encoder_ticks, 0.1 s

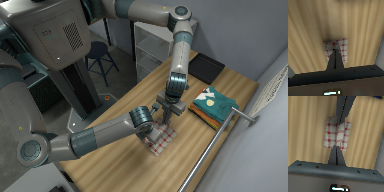R joints 71 17 -74 84 -107 87 -27, 664 -2 877, 4 18 -98, 100 0 4, 3. L joints 88 31 -101 91 90 -67 -30, 665 117 878, 5 -17 -98, 100 1 5, 2. Torso joints 713. Base. Camera 823 -219 1608, -39 42 -82, 74 67 0
2855,2238,1207,3001,829,3044,1742,3,3050,2397,893,3078,3077,1283,1705,2,713,0,0,2048

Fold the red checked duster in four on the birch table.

2852,2210,1200,2909,825,3021,1682,5,3029,2367,892,2996,3085,1290,1653,5,710,0,0,2048
